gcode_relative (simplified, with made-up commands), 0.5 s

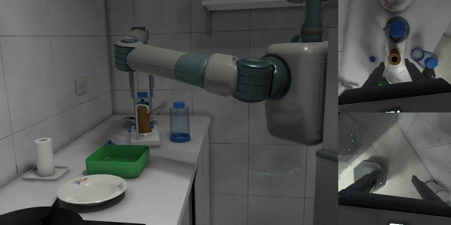R 366 -374 159, 0 0 -100, 0 -100 0, 128. L 729 229 216, 0 0 -100, -26 -97 0, 73. Base. Camera -621 963 459, 82 -53 -21, -55 -84 -4

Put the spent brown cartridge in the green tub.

T2 G91 G1 X-0.5 Y-0.1 Z-64.3
